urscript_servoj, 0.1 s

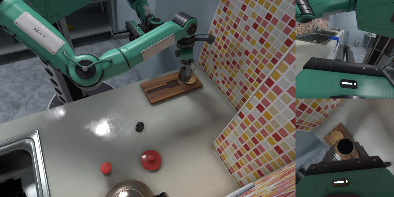R joints 65 -1 -70 75 -130 87 -143, 642 139 142, 25 15 -96, 51 -86 0, 68. L joints 6 35 -31 119 -54 76 -79, 308 57 191, -47 -88 8, -88 47 0, 10. Torso joints 737. Base. Camera 809 -491 755, -28 51 -81, 83 56 7
servoj([1.1348, -0.0121, -1.2282, 1.3090, -2.2706, 1.5264, -2.4912]) # right
rq_move(97) # right
servoj([0.0991, 0.6186, -0.5470, 2.0703, -0.9480, 1.3223, -1.3832]) # left
rq_move(232) # left
set_torso([0.737])
set_base([0.000, 0.000, 0.0000])

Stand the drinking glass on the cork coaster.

servoj([1.1351, -0.0098, -1.2275, 1.3122, -2.2696, 1.5277, -2.4908]) # right
rq_move(108) # right
rq_move(238) # left
set_base([0.000, 0.000, 0.0002])
